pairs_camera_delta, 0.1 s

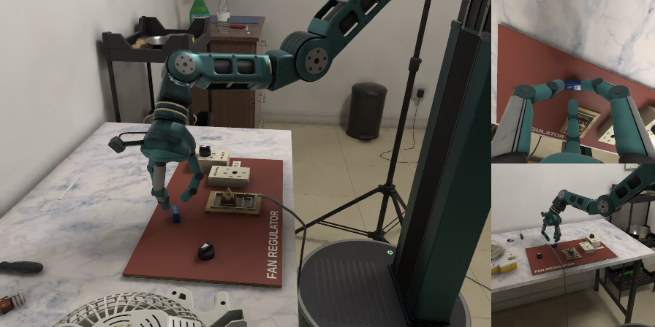R -147 65 769, -5 89 45, 22 -43 88, 34, tips 0 -25 152, 22 13 153, -22 13 152. Camera 1186, 1 -88 -47

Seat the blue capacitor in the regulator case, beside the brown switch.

position x=+0 y=+20 z=+11 rotation rx=+0.8 ry=+1.1 rz=-2.1 thumb thumb_x=+0 thumb_y=+0 thumb_z=+0 index index_x=+0 index_y=+1 index_z=+0 middle middle_x=+0 middle_y=+0 middle_z=+1
